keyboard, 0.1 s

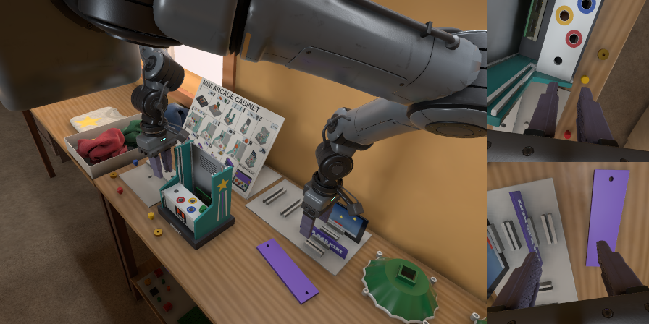R 217 587 529, 0 100 0, -72 0 -70, 67. L -196 550 676, 7 100 -5, -59 0 -81, 25. Base. Camera 728, 3 60 80, 100 -6 0

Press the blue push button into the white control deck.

L> a20 f5 w14 q1
